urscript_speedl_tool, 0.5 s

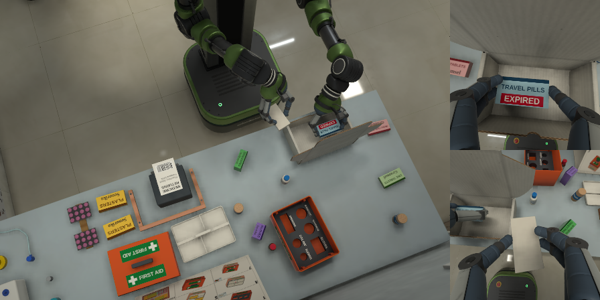R 178 1257 466, 22 82 -53, -87 -9 -49, 37, tips 0 -28 145, 12 24 146, -12 29 147. L 364 1345 454, 22 87 -45, -93 4 -37, 76, tips 0 45 145, 12 -44 147, -12 -51 147. Base. Camera 2238, 0 96 27, 100 0 0

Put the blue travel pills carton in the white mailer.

speedl(in_tool([0.000, 0.000, 0.000, 0.00, 0.00, 0.00]), a=5) # right
rq_move(211) # right
set_thumb([0.000, 0.000, 0.000]) # right
set_index([0.000, 0.000, 0.000]) # right
set_middle([0.000, 0.000, 0.000]) # right
speedl(in_tool([-0.043, 0.003, 0.094, 0.00, 0.00, 0.00]), a=5) # left
rq_move(132) # left
set_thumb([0.000, 0.000, 0.000]) # left
set_index([0.000, 0.000, 0.000]) # left
set_middle([0.000, 0.000, 0.000]) # left
set_base([0.000, 0.000, 0.000])
